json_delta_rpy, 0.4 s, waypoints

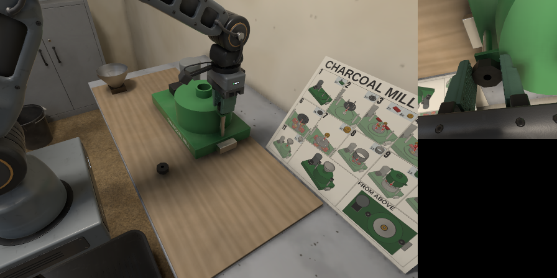R 544 19 164, 0 0 -100, 4 100 0, 31. Base. Camera 243 -420 521, 37 64 -67, 87 -50 1

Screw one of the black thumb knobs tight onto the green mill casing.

{"arm": {"position": {"x": 0.8, "y": -0.7, "z": 0.1}, "rotation": {"roll": 0.5, "pitch": 0.0, "yaw": -53.6}, "grip": 0.00}, "base": {"forward": 0.1, "left": 0.0, "turn_left": 0.0}}
